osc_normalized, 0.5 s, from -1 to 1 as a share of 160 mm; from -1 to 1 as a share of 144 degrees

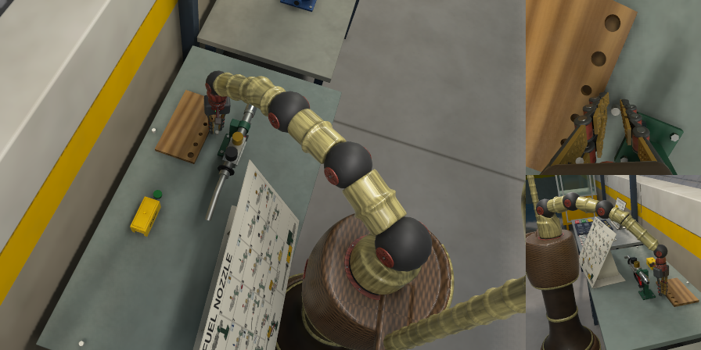R 634 -509 34, 3 -2 -100, -94 -35 -2, 21. Base. Camera 366 435 1556, 2 -46 -89, -97 -23 9

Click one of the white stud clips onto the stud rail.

[-0.002, 0.000, -0.004, 0.001, 0.001, 0.000, 0.92, 0.000, 0.000, 0.000]
